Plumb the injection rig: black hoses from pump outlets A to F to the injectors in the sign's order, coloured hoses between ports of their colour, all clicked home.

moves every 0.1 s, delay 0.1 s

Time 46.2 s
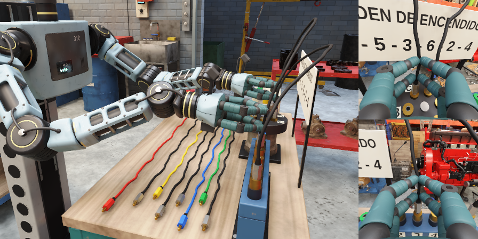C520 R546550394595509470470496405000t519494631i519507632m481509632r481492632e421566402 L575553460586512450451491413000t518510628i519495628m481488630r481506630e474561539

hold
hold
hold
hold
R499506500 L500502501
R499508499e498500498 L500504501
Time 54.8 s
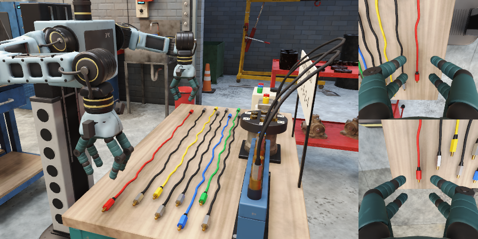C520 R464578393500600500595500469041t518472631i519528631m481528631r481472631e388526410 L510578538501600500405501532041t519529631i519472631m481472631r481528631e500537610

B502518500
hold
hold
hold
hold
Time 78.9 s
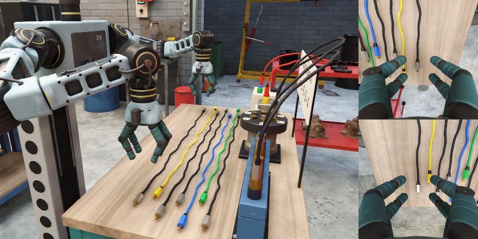C520 R483577407500600500595500470040t519471631i519528631m481528631r481472631e412540383 L528577552500600500405500530040t519528631i519472631m481472631r481528631e480541609

hold
hold
hold
L500493501497493501500t500495500i500505500m500506500r500494500
L502487500494486501500
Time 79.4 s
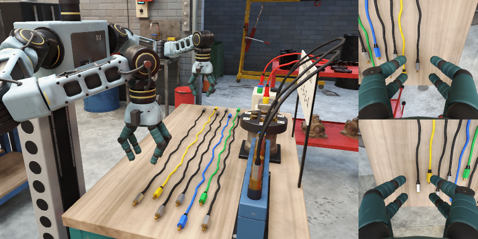C520 R483578406500600500595500470040t519471631i519528631m481528631r481472631e412540383 L528577551500600500405500530040t519528631i519472631m481472631r481528631e480541608

L504482500491480501500t500495500i500505500
L507481500490479501500t500491497i500513496m500513496r500487496
L510481500490479501500t500499499i500502499m500502499r500498499
L513482500490480500500t500501500i500499500m500499500r500501500
L515483499489481499500
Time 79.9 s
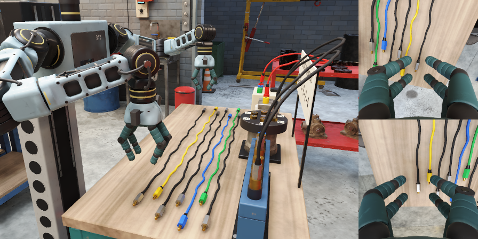C520 R483578406500600500595500470040t519471631i519528631m481528631r481472631e412540383 L530570551500599489400500504021t519519630i519482629m481482630r481518630e480540610

L517484499489481498500t500501501i500498501
L518484499489481498500
L519485499489481497500
L520486499489481496500
L521487499490481495500
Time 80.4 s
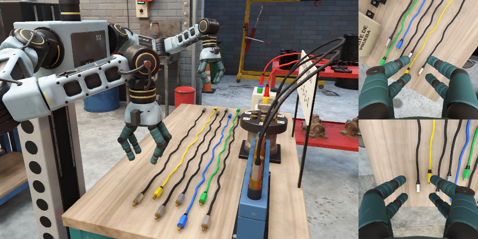C520 R483578406500600500595500470040t519471631i519528631m481528631r481472631e412540383 L538563550507596474403500475028t519522631i519478631m481478631r481522631e480539610

L521487499490481495500
L521488499490482494500
L520489499489483493500
L519490500489483493500
L518490500490483492500
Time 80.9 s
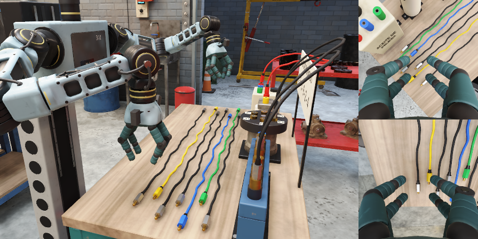C520 R483578406500600500595500470040t519471631i519528631m481528631r481472631e412540383 L548558549523590463414501450028t519522631i519478631m481478631r481522631e479539611

L516491500490483491500
L515491500490483490500
L514492501491484490500
L512492502491484490500
L511493502492484489500
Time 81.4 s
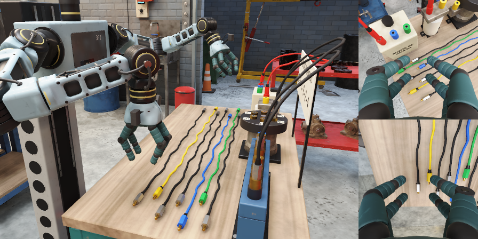C520 R483578406500600500595500470040t519471631i519528631m481528631r481472631e412540383 L556555549541581459428502431028t519522631i519478631m481478631r481522631e475539614

L510493502492484488500
L509494502492485488500
L507494502492486487500e487490510
L507495503493486487500e489488509
L506495503494486486500e490493507
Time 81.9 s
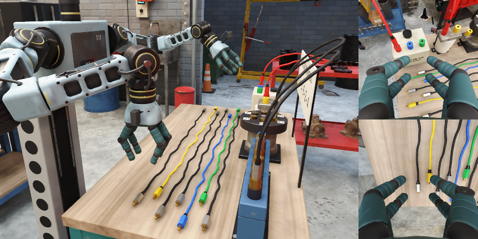C520 R483578406500600500595500470040t519471631i519528631m481528631r481472631e412540383 L562551550565566463449502414028t519522631i519478631m481478631r481522631e470536618

L506496503494486486500e493499504
L507496502495486485500e496506501
L507497502495487485500e498513498
L508497502496487484500e501522494
L509498502496487484500
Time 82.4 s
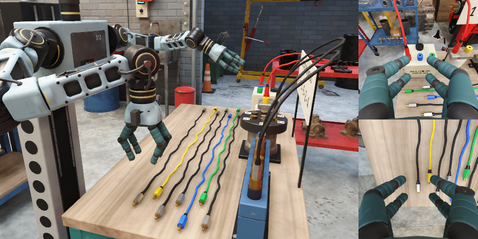C520 R483578406500600500595500470040t519471631i519528631m481528631r481472631e412540383 L565550551582550473467503406028t519522631i519478631m481478631r481522631e467535620

L510498502497487484500
L511498501497487484500
L513499501498487483500
L515500500499488483500e504545471
L520502500500492488500e506539470
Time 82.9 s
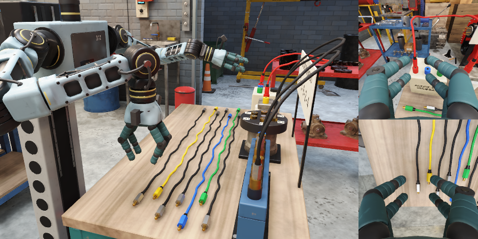C520 R483577407500600500595500470040t519471631i519528631m481528631r481472631e412540383 L571548552595528487486503401028t519522631i519478631m481478631r481522631e468550614

L524503499
L528504499
L529504499
L530504500
L528503500
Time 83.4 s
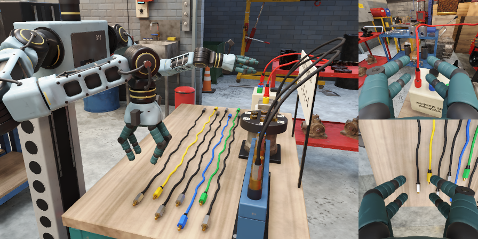C520 R483578406500600500595500470040t519471631i519528631m481528631r481472631e412540383 L582550552599515496495504400028t519522631i519478631m481478631r481522631e472561603

L519502500
hold
hold
hold
L499499501
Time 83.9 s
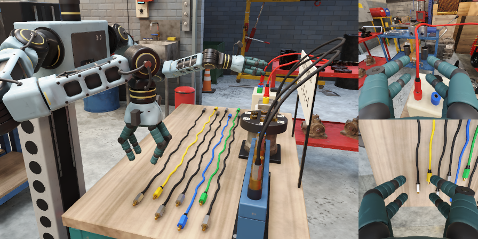C520 R483578406500600500595500470040t519471631i519528631m481528631r481472631e412540383 L590551551599515496495504400028t519522631i519478631m481478631r481522631e476562599

hold
L500499501
L500499502
hold
hold
hold
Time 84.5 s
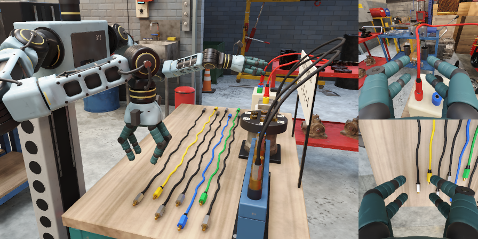C520 R483578406500600500595500470040t519471631i519528631m481528631r481472631e412540383 L590551552599515496495504400028t519522631i519478631m481478631r481522631e476562599

hold
L501500500499499499500t500495500i500504500m500504500r500496500
L503501500
L504501499498500498500t500495500i500504500m500504500r500496500
L504501499t500497499i500505499m500505499r500495499
L502501500499500499500t500487495i500519493m500519493r500481493
Lt500495498i500506498m500506498r500494498
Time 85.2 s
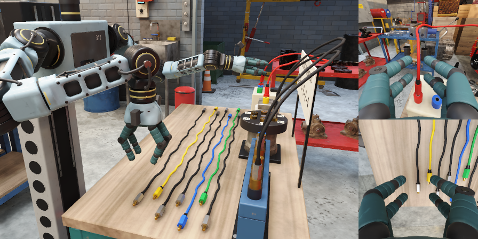C520 R483578406500600500595500470040t519471631i519528631m481528631r481472631e412540383 L592551552599514496496503400019t519517631i519482631m481482631r481518631e477563597

Lt500490496i500515494m500515494r500485494
Lt500502503i500497504m500494503r500506503
Lt500502503i500497504
Lt500501503i500497504
Lt500497501i500502501r500503501
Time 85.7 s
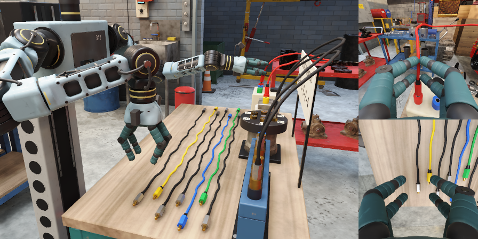C520 R483578406500600500595500470040t519471631i519528631m481528631r481472631e412540383 L592551552599513496496502400002t519510630i519492630m481487630r481513630e477563597

Lt500496500i500504500
Lt500495500i500505500
Lt500496499i500506498m500507498r500493498
Lt500486493i500521488m500524489r500476489
Lt500494500i500506500m500505500r500495500
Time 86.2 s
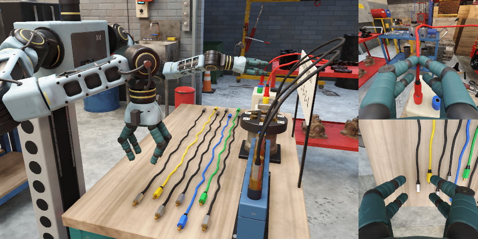C520 R483578406500600500595500470040t519471631i519528631m481528631r481472631e412540383 L592551552599513496496502400000t518507631i519493632m481485631r481515631e477563597

Lt500495500m500496501r500504501
L499499500t500495500
Lt500488494i500519490m500515494r500485494
Lt500476485i500535475m500533481r500467481
Lt500467474i500546456m500543465r500457465
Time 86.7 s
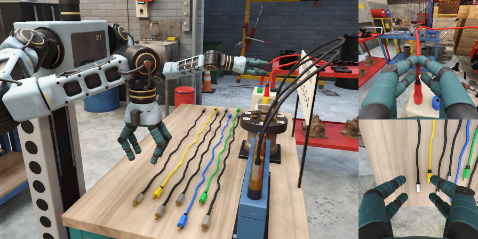C520 R483578406500600500595500470040t519471631i519528631m481528631r481472631e412540383 L592551552599513496496502400000t518505633i519493634m481487631r481512630e477563597

Lt500467473i500546453m500544462r500457462
Lt500467473m500544461r500457461
Lt500468474
hold
hold
L494501500499500492500
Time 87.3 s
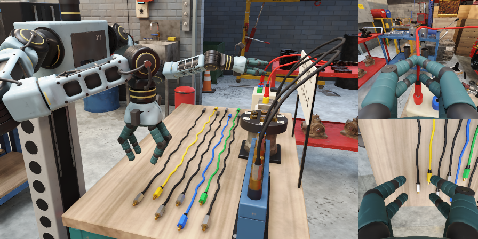C520 R483578406500600500595500470040t519471631i519528631m481528631r481472631e412540383 L592551552599513496496502400000t518502631i519494633m481490630r481509630e477563597

L490502500498500486500
L490504500498500487500
L494505501e489517489
L498506501e494512489
L500507501e496510490
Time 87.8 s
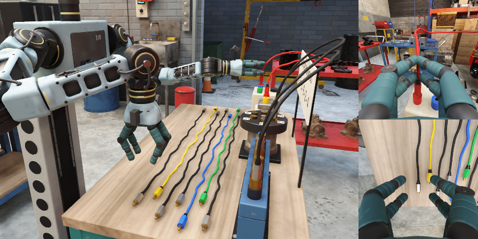C520 R483577406500600500595500470040t519471631i519528631m481528631r481472631e412540383 L590551552600500496496501400000t518502631i519494633m481490630r481509630e472569595

Le498507493
hold
hold
hold
hold
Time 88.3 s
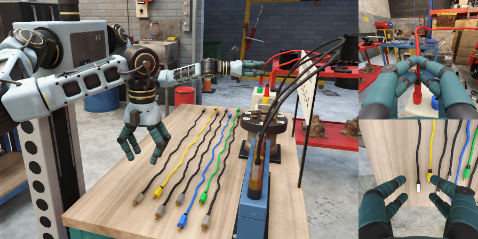C520 R483578406500600500595500470040t519471631i519528631m481528631r481472631e412540383 L590552552600499496496501400000t518502631i519494633m481490630r481509630e471571592

hold
hold
R501499502
hold
hold
